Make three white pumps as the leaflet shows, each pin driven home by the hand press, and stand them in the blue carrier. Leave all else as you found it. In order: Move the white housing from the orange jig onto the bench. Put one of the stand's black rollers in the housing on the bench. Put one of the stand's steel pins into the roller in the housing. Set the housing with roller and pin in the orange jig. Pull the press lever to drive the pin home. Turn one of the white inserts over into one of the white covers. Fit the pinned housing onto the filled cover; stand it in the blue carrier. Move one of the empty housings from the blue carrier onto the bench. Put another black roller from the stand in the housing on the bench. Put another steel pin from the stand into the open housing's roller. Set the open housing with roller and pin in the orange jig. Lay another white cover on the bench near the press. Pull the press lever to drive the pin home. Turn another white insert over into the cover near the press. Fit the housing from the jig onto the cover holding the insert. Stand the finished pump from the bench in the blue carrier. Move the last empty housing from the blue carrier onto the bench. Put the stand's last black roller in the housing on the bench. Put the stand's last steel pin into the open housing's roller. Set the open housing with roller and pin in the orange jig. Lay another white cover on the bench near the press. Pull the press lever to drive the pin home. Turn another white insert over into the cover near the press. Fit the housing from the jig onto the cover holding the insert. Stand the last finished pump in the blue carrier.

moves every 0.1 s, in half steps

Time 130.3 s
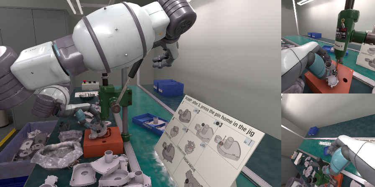C514 R504510430436542564577537553056t521520653i530596655m506596654e415518357 L442592462566574494462527412020t521465653i534425654m508424654e362568549

L518502499503500503500
L520502501501500501500
L517500501e506492497
L510500502
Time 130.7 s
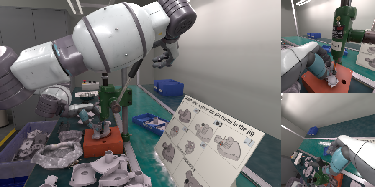C514 R504510430436542564577537553056t521520653i530596655m506596654e415518357 L446592462565576494461527412020t521465653i534425654m508424654e364567547

L506504500
L503508500
L500508500
hold
